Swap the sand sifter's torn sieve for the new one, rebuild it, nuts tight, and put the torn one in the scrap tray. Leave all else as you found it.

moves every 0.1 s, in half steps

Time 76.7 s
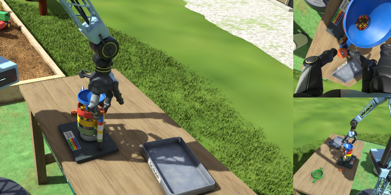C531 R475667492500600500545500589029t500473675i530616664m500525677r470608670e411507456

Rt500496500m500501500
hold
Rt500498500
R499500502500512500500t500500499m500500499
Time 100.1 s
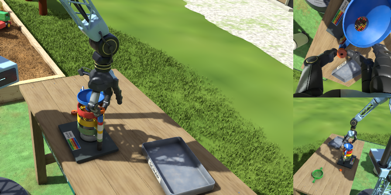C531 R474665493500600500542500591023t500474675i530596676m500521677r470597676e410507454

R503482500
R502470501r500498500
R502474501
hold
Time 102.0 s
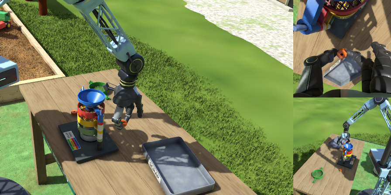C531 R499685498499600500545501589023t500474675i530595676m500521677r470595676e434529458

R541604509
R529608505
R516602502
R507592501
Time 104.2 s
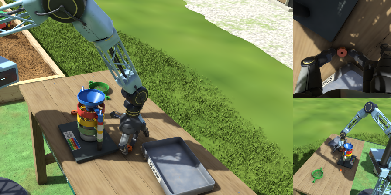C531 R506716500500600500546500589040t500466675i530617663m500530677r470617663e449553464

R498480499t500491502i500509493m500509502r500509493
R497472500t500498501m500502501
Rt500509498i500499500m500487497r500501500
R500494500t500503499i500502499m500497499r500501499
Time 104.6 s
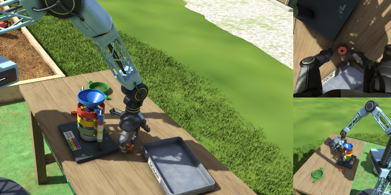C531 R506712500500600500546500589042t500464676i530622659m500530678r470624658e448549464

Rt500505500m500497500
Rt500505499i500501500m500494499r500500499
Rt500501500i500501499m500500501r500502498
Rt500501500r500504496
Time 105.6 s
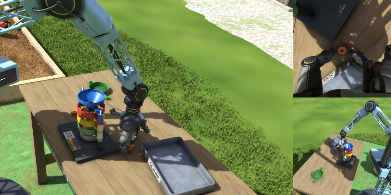C531 R506712500500600500546500589040t500467676i530624657m500530678r470621661e448550464

R500464500
R498434499
R498408499
R497396500e459438478
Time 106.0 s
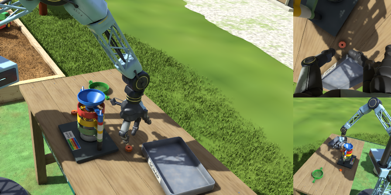C531 R506697500501600500546500589040t500467676i530624657m500530678r470621660e442541462

R493392502
R482394504
R470394509
R454402517500498503500
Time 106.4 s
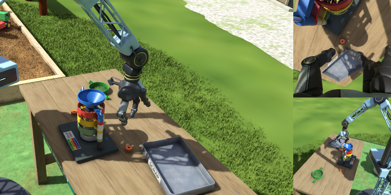C531 R501674501501600500546500589040t500467676i530624657m500530678r470621660e431525459

R438414520500496503500
R423430524500494503500
R411444527499492502500
R404454532499492502500
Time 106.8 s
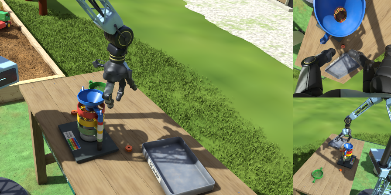C531 R486661506501600500542500591040t500467676i530624657m500530678r470621660e416511460

R401462532500492503500
R405470530500494503500
R415484525500494503500
R437502522
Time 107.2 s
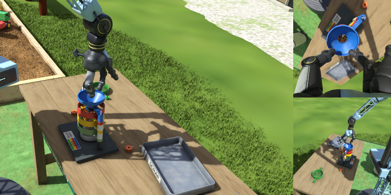C531 R465654512500600500537500593040t500467676i530624657m500530678r470621660e403500464

R466520511
R488524503
hold
hold
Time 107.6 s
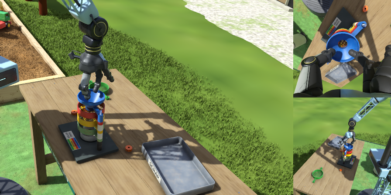C531 R462658513500600500537500593040t500467676i530624657m500530678r470621660e404501466

hold
hold
Rt500499500r500503497
R500500500t500491503i500496504m500509502r500499500
Rt500472506i500485511m500524504r500490507
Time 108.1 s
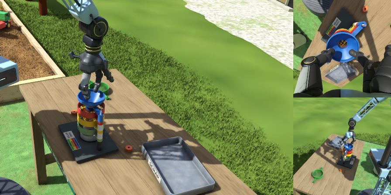C531 R462658513499600500537500593047t500464677i530623658m500534679r470618663e404501465

Rt500453504i500476517m500547503r500480513
Rt500449498i500472517m500549498r500476513
Rt500461495i500478512m500533498r500483508
Rt500481495m500529496
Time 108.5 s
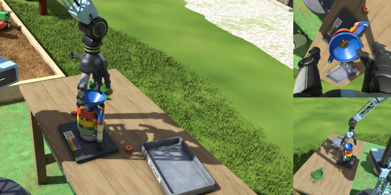C531 R461657512499600499537501593120t500413678i530594677m500557685r470591678e403500465

R504502511501498498500t500490497m500533494
Rt500494498m500538492
Rt500498499i500498500m500533491r500498500
R505506514t500505499i500494500m500523492r500495500
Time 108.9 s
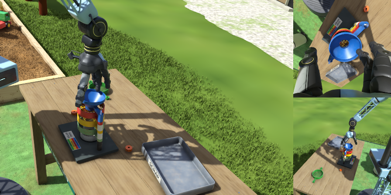C531 R461657512500600500536500593126t500408677i530589678m500557685r470589679e403500465

R505506519t500509500i500492500m500518492r500492500
R505506519t500510499i500490500r500490499
R504506518501500498500t500510499i500490499m500518496r500490499
R503508515t500510499i500490499r500490499
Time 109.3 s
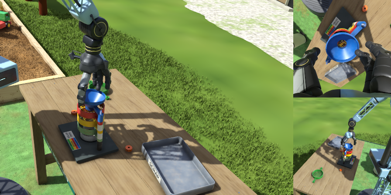C531 R462658514500600500536500593107t500420676i530577678m500551680r470577678e404501466

R501512511t500505501i500498501m500518499r500499501
R501514508t500512502i500495502m500516500r500495502
R501518506t500502500i500498500m500521499r500498500
R501520506t500502499m500525498
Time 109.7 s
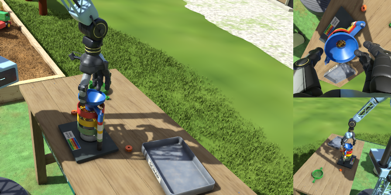C531 R463659514501600502536498593098t500428677i530572679m500549678r470572679e405501466

R501524506m500529498
R499524507m500534497
R499528507t500503500i500499500m500514501r500499500
R499530507t500507500i500495500m500506501r500496500
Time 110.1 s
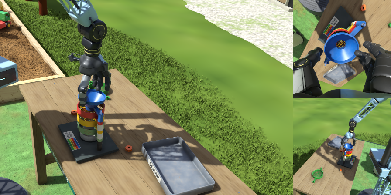C531 R463660514502600503536496593098t500427676i530571678m500548676r470572678e405502465

R499532507t500510500i500492500m500505502r500492500
Rt500512500i500490500m500508502r500490500
Ri500489500m500511502r500488500
R498512509t500498500i500489500r500488500
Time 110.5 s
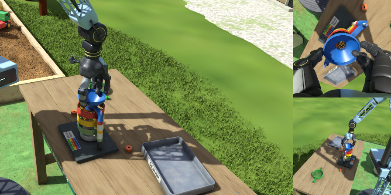C531 R463663514501600503537497593083t500434676i530560678m500540676r470560678e407503465

Rt500506500i500499500m500499501r500499500
Rt500514500i500497500m500495501r500499500
Rt500523500i500494501m500493501r500497501
R499506507
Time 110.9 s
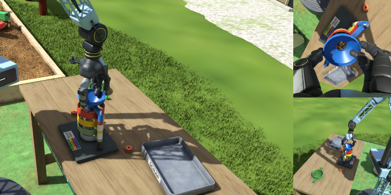C531 R462663514500600501536499593075t500435676i530558678m500533677r470557678e408503467

R501486508t500524499i500489500m500493500r500491500
R501464508t500521500i500490500m500495500r500493500
R501448508t500518500i500491499m500498500r500494499
R503440505t500515500i500493499m500501500r500495499
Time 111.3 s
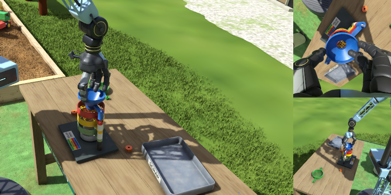C531 R462656515501600500536500593061t500444676i530552678m500528677r470552678e404501466

R502442507t500510500i500499500m500503501r500499500
R500458503t500497500m500524502e474486487
R500476500m500524501r500502500
R500494497
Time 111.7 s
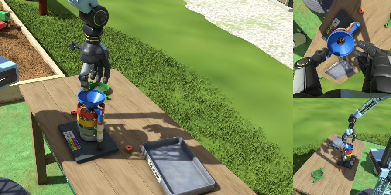C531 R462648515501600500536500593079t500446676i530553678m500548678r470553678e397497464

hold
R500500500r500499500
R498500499t500496500i500504500m500504500r500503500
R498504499t500493500i500507500m500507500r500506500
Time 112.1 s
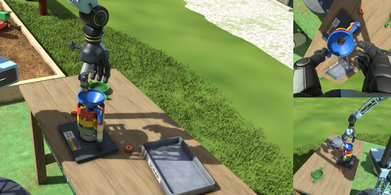C531 R462648515500600500536500593087t500444676i530554678m500554678r470554678e397497464

R500506497t500490500i500510500m500510500r500510500
R500506497500502500500t500488500i500511500m500511500r500511500
R500508497t500487500i500512500m500512500r500512500
R498508499t500489500i500510500m500510500r500510500
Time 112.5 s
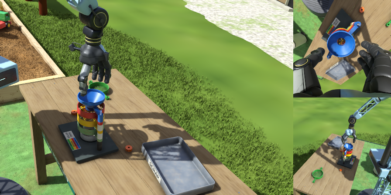C531 R462650515500600500537500593109t500433676i530566679m500566678r470565678e398498464

R498508499
R497508498
R498510499
R501510498
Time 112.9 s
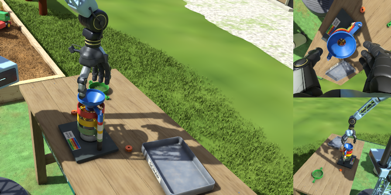C531 R462652514500600500537500593122t500426676i530572679m500572678r470572678e399498464

R501510498
R498512499
R498512499
R498512499
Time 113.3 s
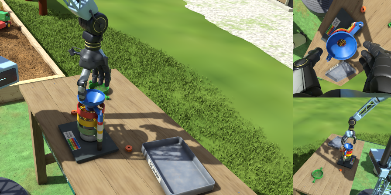C531 R462654514500600500537500593122t500426676i530572679m500572678r470572678e401499465

R498512499
R500514500
R500510500
hold
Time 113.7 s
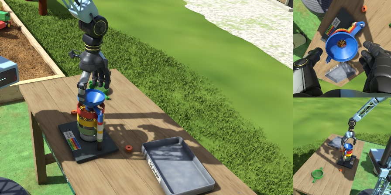C531 R462657514500600500537500593122t500426676i530572679m500572678r470572678e403500465

hold
hold
hold
R500514500
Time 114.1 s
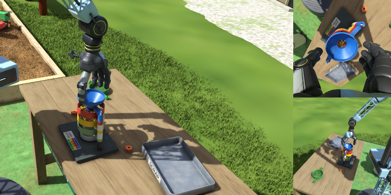C531 R462657514500600500537500593122t500426676i530572679m500572678r470572678e403500465

R498528499499500502500t500504500m500498500r500499500
R498532499t500507500i500496500m500495500r500496500
R498524499t500510500i500493500m500491500r500492500
R497512500t500510500i500490500m500489500r500490500
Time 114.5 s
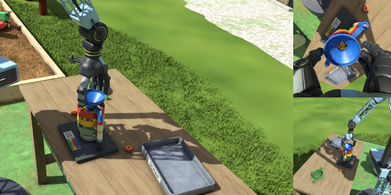C531 R461663514499600500537501593110t500433676i530567679m500566678r470567678e407503466

Ri500489500m500488500r500489500
Rt500494500i500489500m500500501r500489500
Rt500498501i500501500m500498501r500501500
Rt500507501i500501500m500494501r500499500
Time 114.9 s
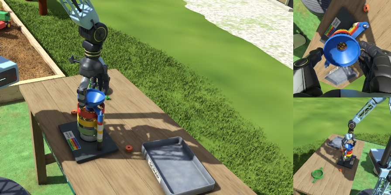C531 R461663514500600500537501593110t500431676i530559679m500564679r470559678e408503466

Rt500520500i500494500m500486500r500493500
R500496500t500523500i500490500m500485500r500489500
R500480500t500521499i500490499m500482499r500490499
R500456500t500521499i500491499m500481499r500489499
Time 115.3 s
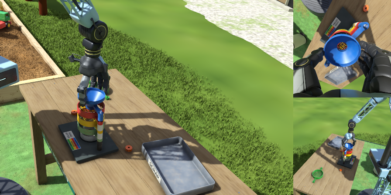C531 R462660514500600499537501593105t500435676i530556678m500563678r470556678e406503466

R500432500
R497420500t500522499r500491500
R484432508i500493500
R466456514
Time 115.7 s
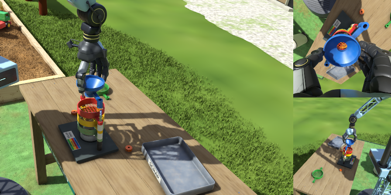C531 R459646515500600500537500593105t500435676i530556678m500563678r470556678e395496465

R440494524
R420526534
R410544541
R410544544
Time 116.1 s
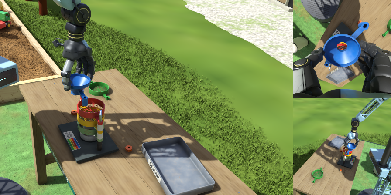C531 R442651522500600499537501593105t500435676i530556678m500563678r470556678e390493470

R412544548
R418544553
R432544558e525514540
R441540563e531518545
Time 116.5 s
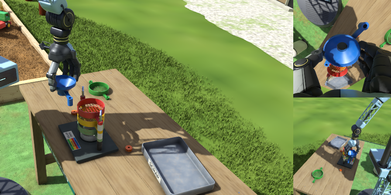C531 R426661534500600499537501593105t500435676i530556678m500563678r470556678e392494479

R450538567
R457538571
R465540574
R471540576
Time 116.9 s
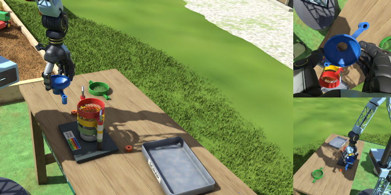C531 R417669550499600499537501593105t500435676i530556678m500563678r470556678e398499493

R472544577
R475556574
R480568568
R483582555
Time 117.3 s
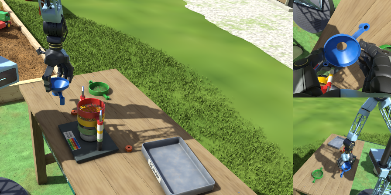C531 R412683565499600499537501593104t500435676i530556678m500563678r470556678e405508512

R485592542
R492592527
R495584513
R499560504
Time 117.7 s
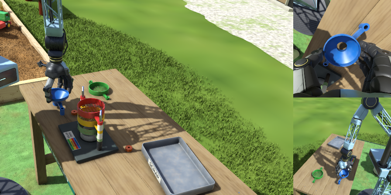C531 R410702570499600499537501593104t500435676i530556678m500563678r470556678e408522532

R500534500
R501516498
R500510497501500498500
R500506500
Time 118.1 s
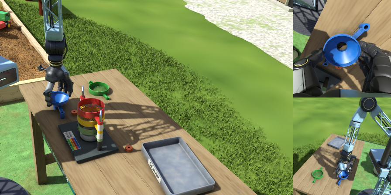C531 R410706570500600500537500593104t500435676i530556678m500563678r470556678e408525538

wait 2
Rt500517500i500494500m500486500r500493500
Rt500507500i500498500m500495500r500497500
Rt500499500i500501500m500501500r500501500
hold
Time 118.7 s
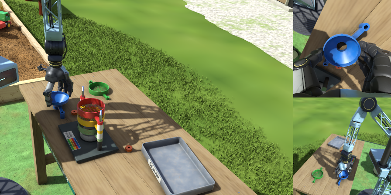C531 R410706570500600500537500593107t500433675i530557678m500564677r470556678e407525538

R501500498i500501500m500501500r500501500
Rt500500501i500501500m500501500r500501500
Rt500498500i500503500m500503500r500503500
Rt500495500i500509500m500506500r500509500
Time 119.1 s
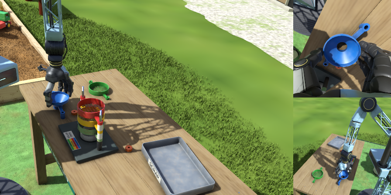C531 R410706570500600500537500593111t500432676i530559678m500566678r470558678e408525538

Rt500493500i500513500m500509500r500513500
Rt500493500i500512500m500509500r500513500
Rt500496500m500505500r500508500
Rm500501500
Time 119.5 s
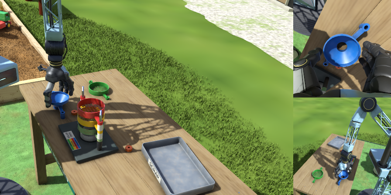C531 R410706570500600500537500593126t500426676i530571678m500575678r470571678e408525538

R498488499t500501500i500499500m500498500r500499500
R498470499t500499500i500502500m500499500r500501500
R507454491
R523448474i500502500r500502500
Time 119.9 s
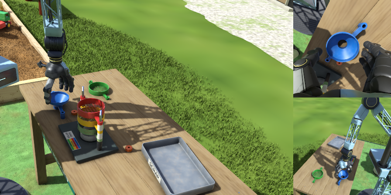C531 R411699569500600500537500593125t500425676i530573678m500573678r470572678e407521533

R538446458
R550448443e512462413
R556450435e500462422
R557452433e491462430
